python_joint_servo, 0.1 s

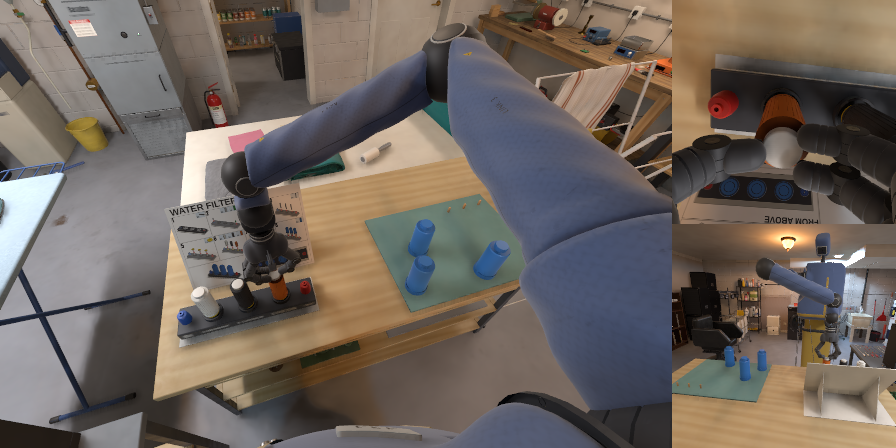R joints 94 10 -113 111 -67 -4 89, 597 92 171, 0 1 -100, -17 99 1, 20, tips 0 -25 159, 15 18 160, -15 18 160. Torso joints 904. Head -9 48. Camera 136 -16 878, 66 -11 -74, -16 -99 0
arm.servo_j([1.648, 0.178, -1.979, 1.929, -1.169, -0.073, 1.554])
arm.gripper.move(0.020)
arm.move_thumb(0.000, -0.025, 0.159)
arm.move_index(0.015, 0.018, 0.160)
arm.move_middle(-0.015, 0.018, 0.160)
torso.move(0.904)
head.move(-0.161, 0.835)

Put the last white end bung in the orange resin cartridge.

arm.gripper.move(0.017)
arm.move_thumb(0.000, -0.023, 0.158)
arm.move_index(0.015, 0.017, 0.159)
arm.move_middle(-0.015, 0.016, 0.160)
head.move(-0.160, 0.833)
